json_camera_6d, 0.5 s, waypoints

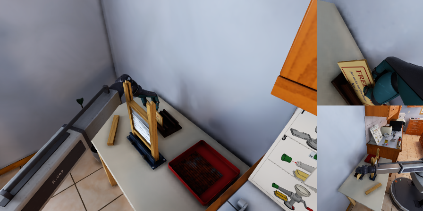R -32 19 1064, 30 90 31, 79 -42 45, 2, tips 15 39 121, 21 57 121, 3 55 124, -13 53 119, -27 55 107. Base. Camera 798, -4 -76 -64
{"arm": {"position": [-0.032, 0.019, 1.064], "rotation": [-0.538, -0.105, 0.837, 0.787, -0.417, 0.454], "gripper": 0.002, "thumb": [0.015, 0.039, 0.121], "index": [0.021, 0.057, 0.121], "middle": [0.003, 0.055, 0.124], "ring": [-0.013, 0.053, 0.119], "little": [-0.027, 0.055, 0.107]}, "base": [0.000, 0.000, 0.000]}

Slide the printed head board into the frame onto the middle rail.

{"arm": {"position": [-0.038, -0.049, 0.995], "rotation": [-0.567, -0.070, 0.821, 0.764, -0.418, 0.492], "gripper": 0.000, "thumb": [0.017, 0.052, 0.116], "index": [0.020, 0.052, 0.119], "middle": [0.004, 0.045, 0.120], "ring": [-0.013, 0.051, 0.119], "little": [-0.027, 0.055, 0.107]}, "base": [0.000, 0.000, 0.000]}
